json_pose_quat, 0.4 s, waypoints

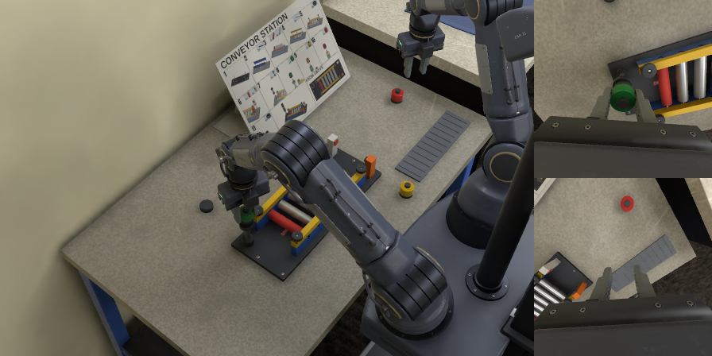R 428 -423 217, 0 0 -100, -55 -84 0, 34. L 508 171 134, 0 0 -100, -36 -93 0, 35. Base. Camera -191 850 1447, 43 -47 -77, -76 -65 -3
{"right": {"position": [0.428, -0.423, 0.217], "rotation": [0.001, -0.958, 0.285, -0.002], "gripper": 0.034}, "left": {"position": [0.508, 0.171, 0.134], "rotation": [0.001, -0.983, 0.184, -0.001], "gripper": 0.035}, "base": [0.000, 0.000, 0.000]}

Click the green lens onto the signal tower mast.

{"right": {"position": [0.429, -0.423, 0.216], "rotation": [0.001, -0.957, 0.289, 0.001]}, "left": {"position": [0.508, 0.171, 0.122], "rotation": [0.003, -0.981, 0.195, -0.001], "gripper": 0.000}}
